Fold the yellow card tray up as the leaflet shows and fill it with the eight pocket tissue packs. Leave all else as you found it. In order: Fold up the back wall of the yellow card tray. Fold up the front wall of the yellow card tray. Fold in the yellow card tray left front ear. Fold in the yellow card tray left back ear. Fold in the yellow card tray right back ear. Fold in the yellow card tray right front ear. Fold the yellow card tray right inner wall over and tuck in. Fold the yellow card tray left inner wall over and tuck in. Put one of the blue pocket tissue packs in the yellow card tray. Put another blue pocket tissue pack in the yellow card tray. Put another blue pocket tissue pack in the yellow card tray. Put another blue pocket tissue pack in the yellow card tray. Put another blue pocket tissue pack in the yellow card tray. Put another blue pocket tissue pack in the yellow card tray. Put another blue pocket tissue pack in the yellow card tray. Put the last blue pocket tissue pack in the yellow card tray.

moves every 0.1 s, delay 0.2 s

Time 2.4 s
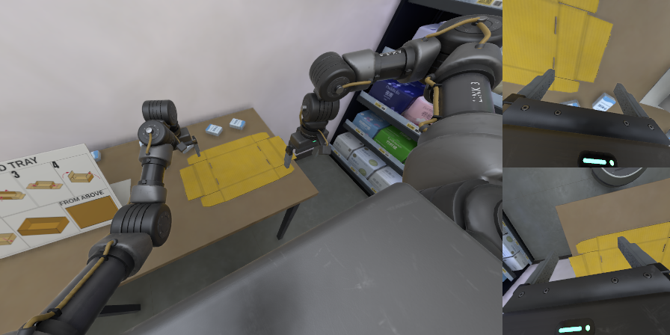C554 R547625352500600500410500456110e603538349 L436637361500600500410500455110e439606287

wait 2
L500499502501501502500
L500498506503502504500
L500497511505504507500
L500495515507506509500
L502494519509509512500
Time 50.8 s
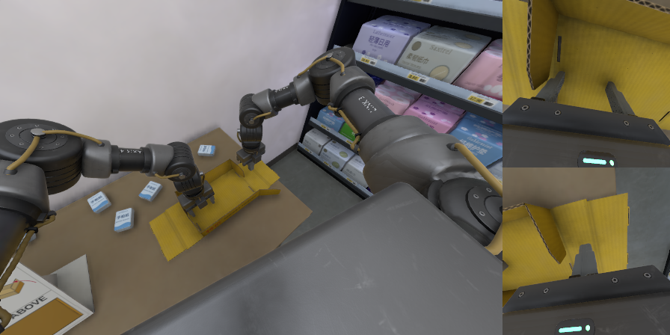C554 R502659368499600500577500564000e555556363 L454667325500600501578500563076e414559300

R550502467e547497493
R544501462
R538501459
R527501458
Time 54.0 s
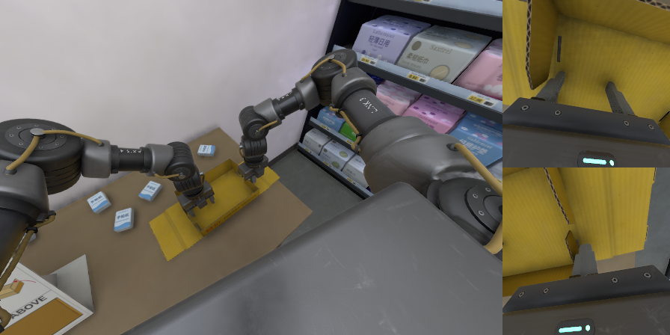C554 R505660354500600500577500564000e555557363 L454667325500600501578500563076e413559300

R526503539e522496499
R532504546e522497500
R531503546e520498499
R524509537
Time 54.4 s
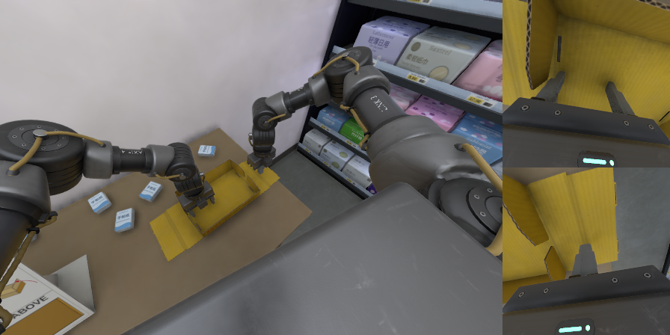C553 R514660366500600500577500564000e563556363 L454667325500600501578500563076e414560301

R516516525
R506521512
R500521504
R494515497
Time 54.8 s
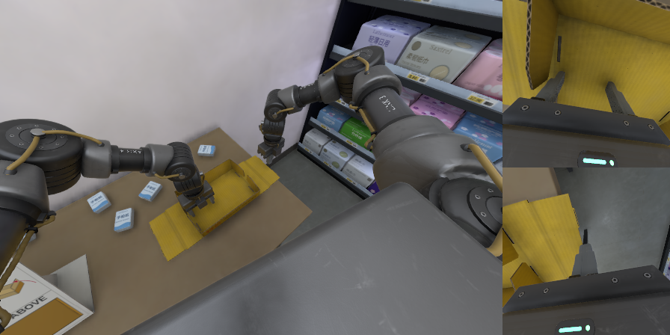C554 R523662379500600500577500564000e568556362 L454667325500600501578500563076e413559300

R491508495
R492502496
hold
hold
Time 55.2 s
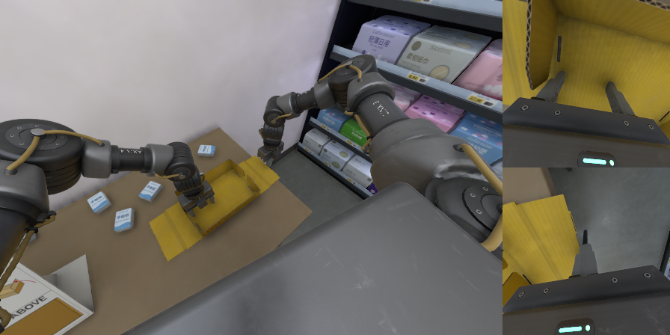C554 R523668380500600500577500564000e567560362 L454667325500600501578500563076e413559300

R495497499
R495492499
R494484498
R492478496
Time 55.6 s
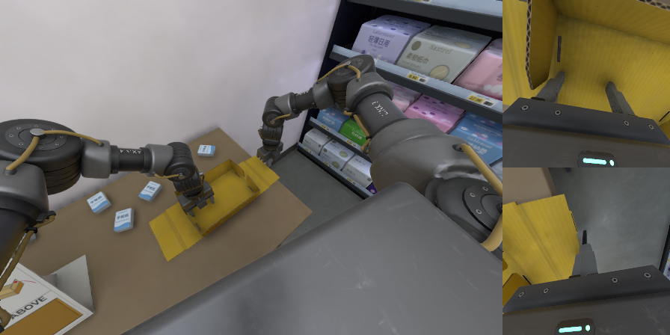C554 R522668379501600501577499563000e566560362 L454667325500600501577500563076e413559300

R490473494
R487470492
R484469490
R485471490
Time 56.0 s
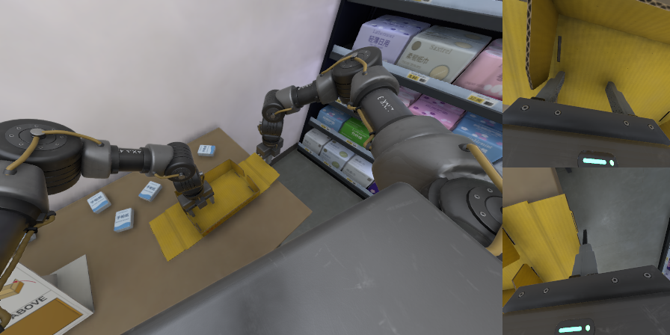C554 R521660379501600501577499564000e567555362 L454667325500600501578500563076e413559300

R495481499
R508496510e508493499
R516518516
R517536516
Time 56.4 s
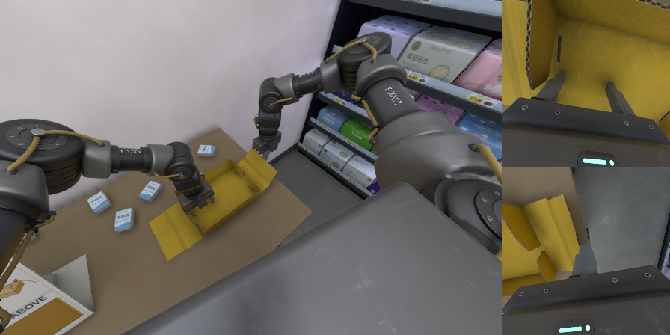C553 R518650376500600501577499564000e567549362 L454667325500600501578500563076e414559300

R510546510
R503543505
R498530501
R497518500
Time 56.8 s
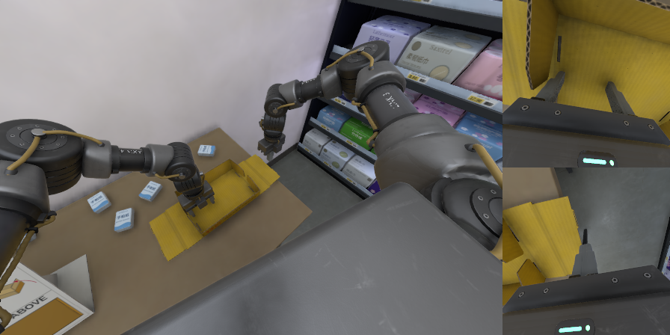C554 R523660380500600500577500564000e569554362 L454667325500600501578500563076e413559300

R496508500
R496503499
R496492499
R495482497
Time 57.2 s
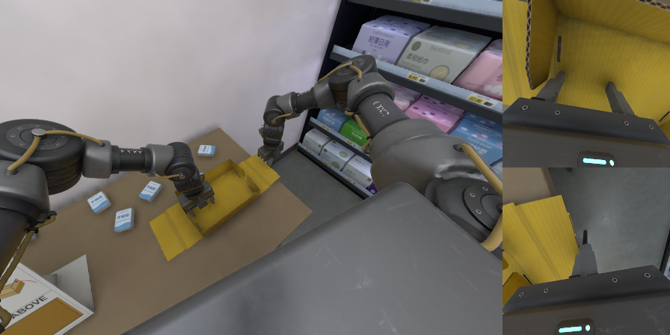C554 R523668380500600500577500564000e567560362 L454667325500600501578500563076e414559300

R492472495
R488466491
R483464488
R479465485e491475500
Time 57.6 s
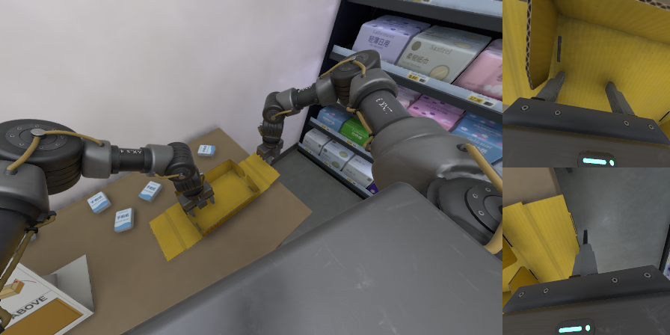C554 R522662379500600501577500563000e567557362 L454667325500600501578500563076e413559300

R475469482
R472473479
R468477476
R467483475
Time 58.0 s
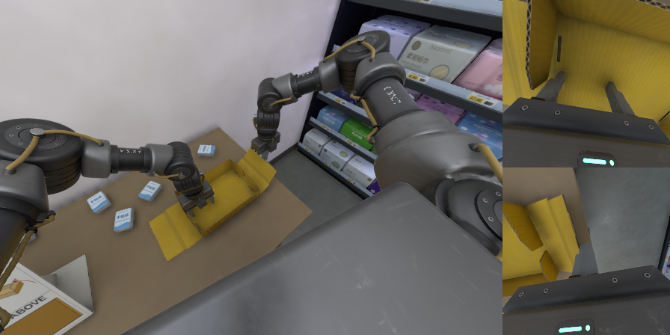C554 R515648374500600501577499564000e565547362 L454667325500600501578500563076e413559300

R476490482
R487497491
hold
hold
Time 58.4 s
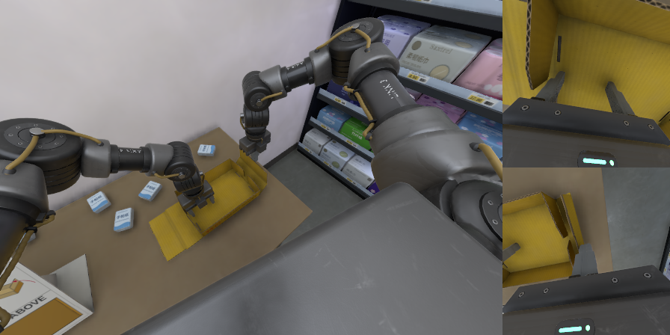C553 R506641366500600501577500564000e558543362 L454667325500600501578500563076e413559300

hold
R499502501499500500540
R499502501499500500540
R499502501500500500540
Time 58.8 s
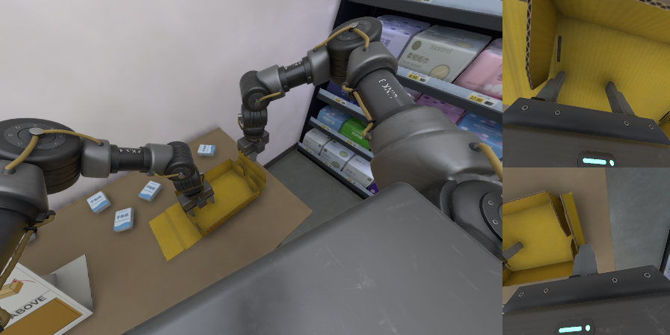C554 R504640365500600501577500564000e557543362 L454667325500600501578500563076e413559300

R499503501500500499540
R499503502500500499540
R499502502499500500527
hold
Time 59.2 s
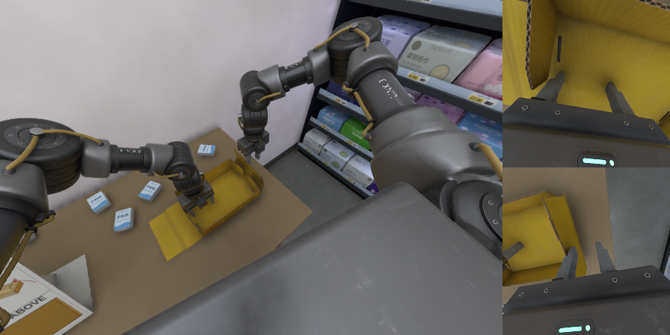C554 R504640364500600501577500563041e557543362 L454667325500600501578500563076e413559300

hold
R498503500499500501500
R494505497496500504500
R489509494493500507500
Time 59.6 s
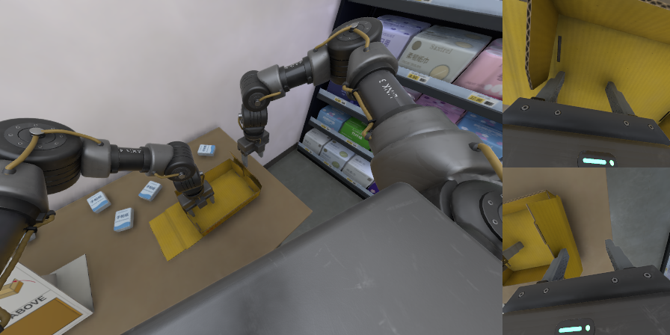C554 R504640364499600500577500563068e558543362 L454667325500600501578500563076e413559300

R486514491491500510500
R485517490490500512500
R485520490490500513500
R487522491490500513500
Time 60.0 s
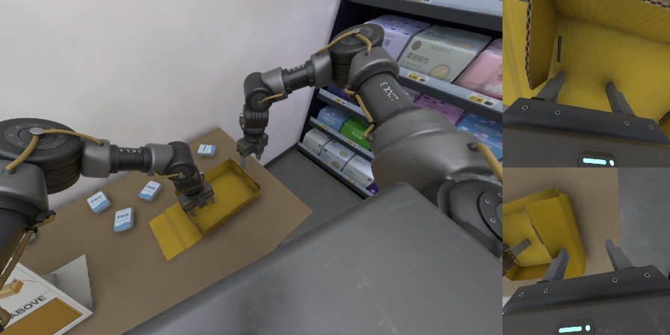C553 R501643362492599493577511563068e561546363 L454667325500600501578500563076e413559300

R489522493491500511500
R492519496492500509500
R495513499495500505500
hold
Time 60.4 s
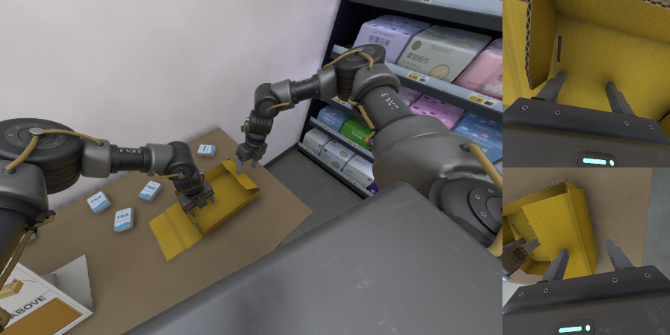C554 R497648358477596482574529561068e567555362 L454667325500600501578500563076e413559300

hold
hold
R496503499500500499478
R492503496
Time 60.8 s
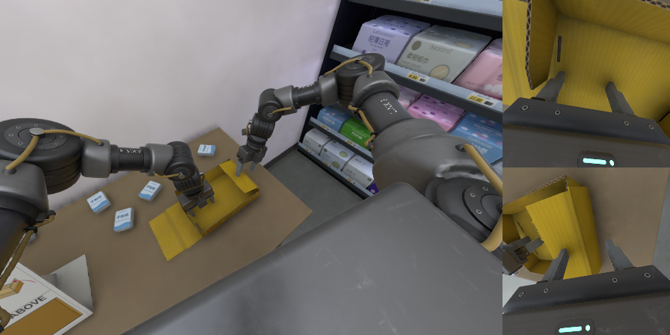C553 R495652357471593476571538559068e569559362 L454667325500600501578500563076e413559300

R490504494
R492506495
R494508497503500496500e483498502
R494511497506500493500
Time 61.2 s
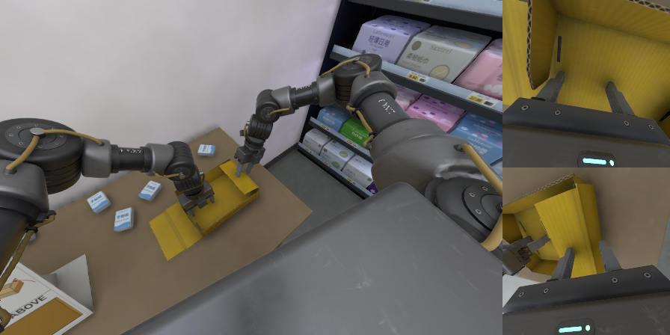C553 R493652356471593476572538559045e567559362 L454667325499600501578500563076e414559301

R494511498505500493500
hold
R495508498
hold
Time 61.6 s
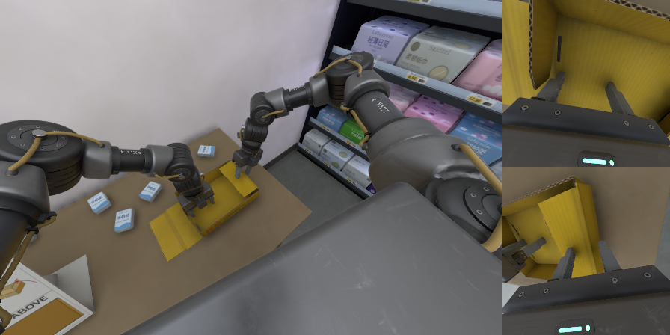C553 R493654356477595481574530560045e562558363 L454668325500600501578500563076e413560300

hold
R497503499498499502500
R498498501495499505500
R501491503493500508500
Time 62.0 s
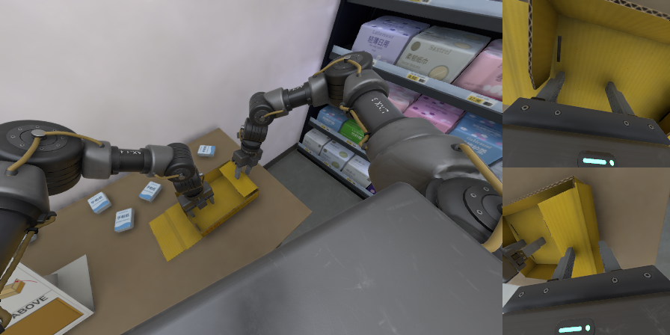C553 R492654355477595481574530560045e562558363 L454668325499600501578500563076e413560300

R504484506492500509500
R506482508495500507500
R505487507
R500500503499500501500
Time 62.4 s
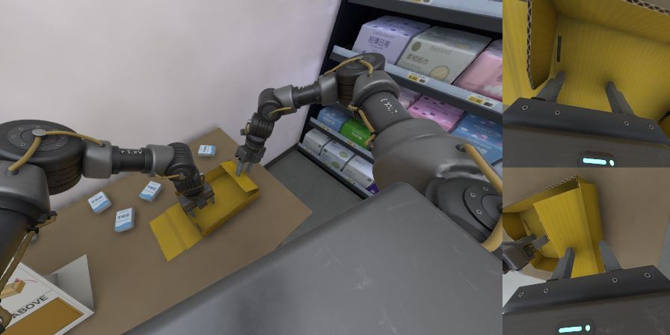C553 R494649356468591473570542558046e569558362 L454668325500600501578500563076e414560300

R496513499
R493520497501500497500
R492520496504500495500
R493517497507500491500
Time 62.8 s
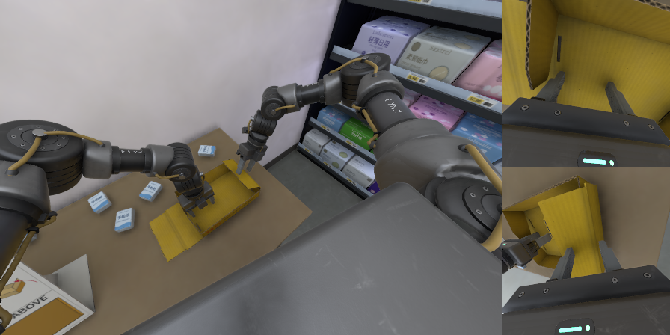C553 R494649356466590472569544558047e572558362 L454668325500600501578500563076e414560300

R495514499508500490500
R498510501506500492500
hold
hold
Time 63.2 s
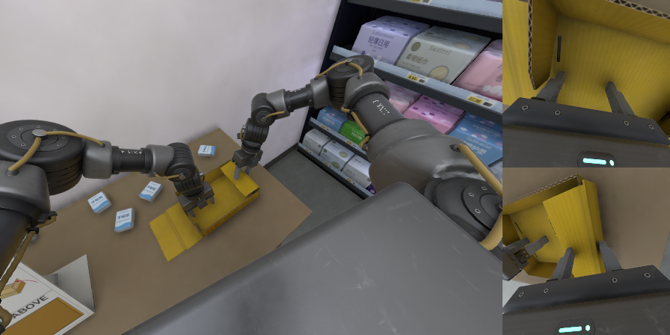C553 R492654354475595480573532561047e564560363 L454668325500600501578500563076e414560301

R501503503501500499500
hold
hold
hold
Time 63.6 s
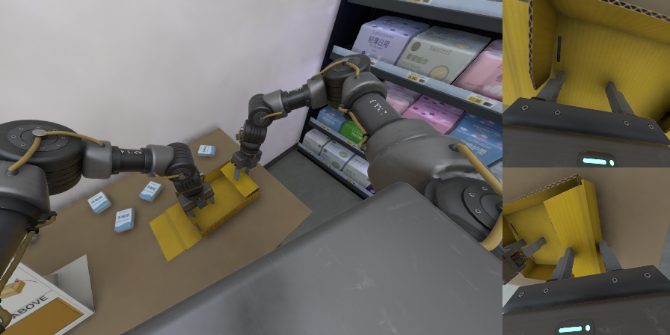C553 R492655354477595481573530561047e562559363 L454668325500600501578500563076e413560300

R500510502504500493500 L500511500
R500517502509501487500 L500510500
R501523503513500483500 L500508500
R504523505514500483500 L500507500
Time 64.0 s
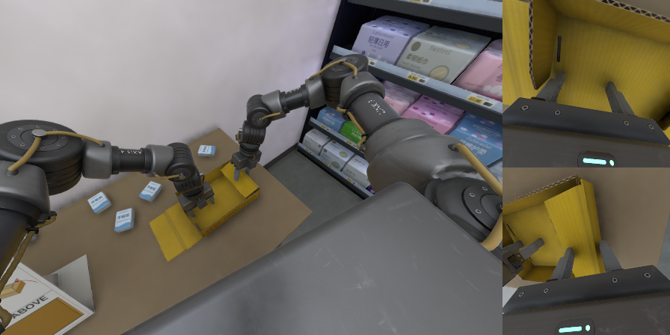C553 R492656354481597484575525562047e560559362 L454668325500600501578500563076e413560300

R507521507510500488500 L500506500
R509518509506500493500e483503498 L501505500
R507512507e493503499
hold
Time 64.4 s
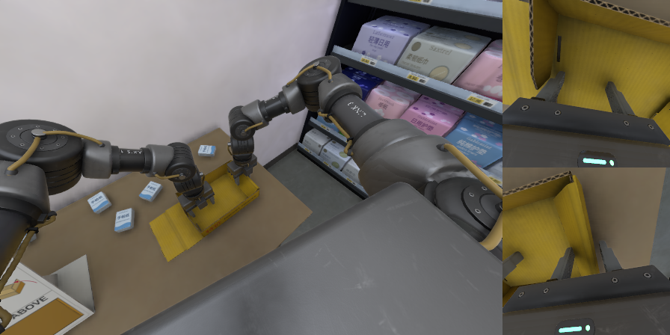C554 R494663356498600499577502563046e546561361 L455668325500600500578500563076e414560300

hold
L500505500
hold
R501502502500500499462 L500502500500500500460
L500497500500500500460
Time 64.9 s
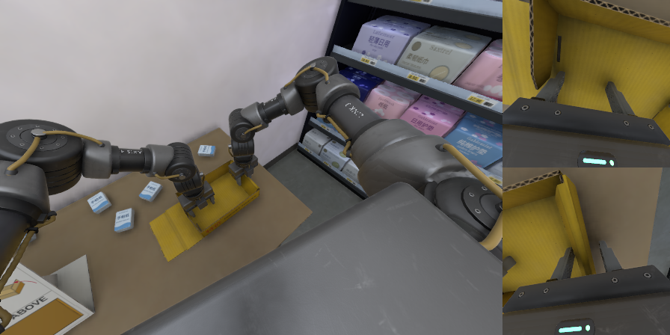C554 R495665356499600500577500564046e545561361 L455667325500600500578500563076e414560300

L499490500500500500460
L499481500500500500460
L500471500500500500460
L500461499500500500460
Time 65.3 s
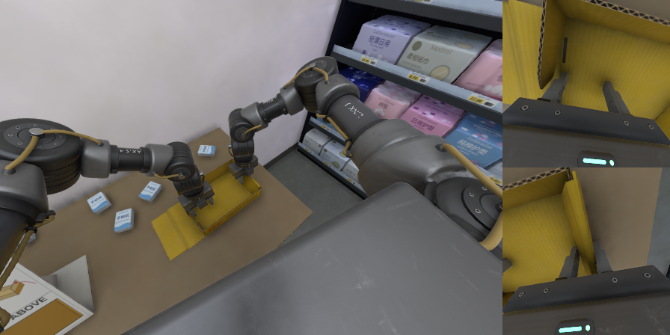C554 R495665356500600499577501564025e545561360 L455666324500600500578500563058e413558299

L495460496500500500470
L488467490
R500502500 L477480480
R500504500 L466491471e464487483
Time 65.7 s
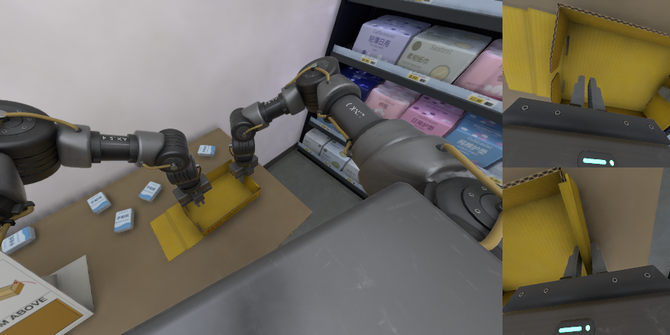C554 R495665356499600499577502564016e545561361 L454653324500600501578500563001e410549299

R500506500 L457499464e456492478
R500509500 L453505461e453497474
R500510500 L454511462e455504473
L455519463e458512472
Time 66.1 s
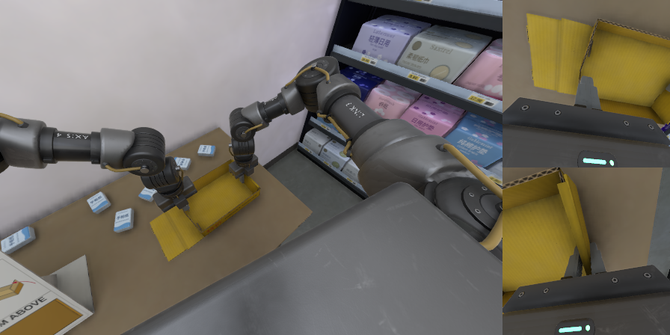C554 R495665357499600499577501564015e545561361 L443648314500600501578500563000e398543293

L457524466e456522468
L457527467499499500500e456529464
L463528473e464530467
L474531480e476534474
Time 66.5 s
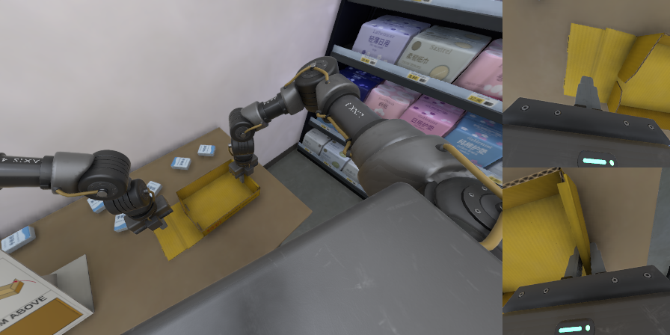C554 R495665357500600500577500564015e545561361 L426653300500600501578499563000e381546283

L487530490e487535483
L496526498
L502518504
R500510500500500500492 L507509508
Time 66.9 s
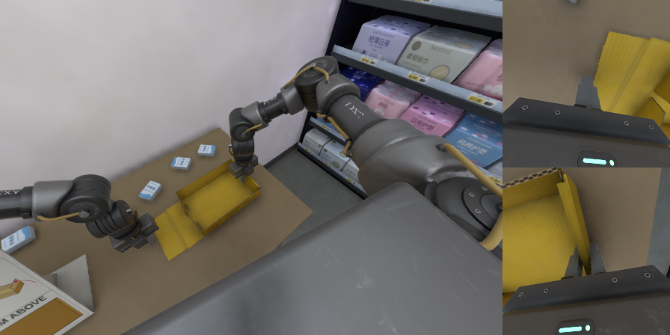C554 R495665357500600500577500564014e545561361 L416664292500600500577500564000e371559272

L508504509
R499510500
R500510501500500500504
L505504506
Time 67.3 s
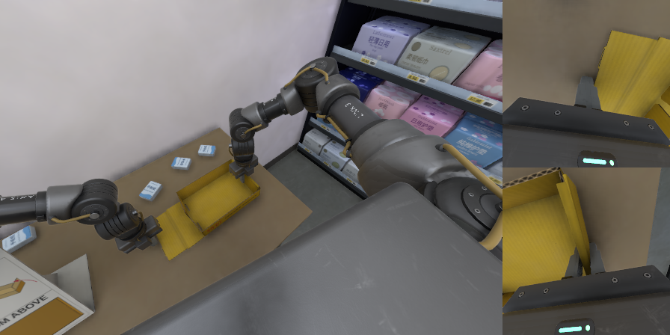C553 R495665358500600500577500564013e545561362 L417668293499600500577501563000e372563273

hold
R501509501 L506504507
hold
hold
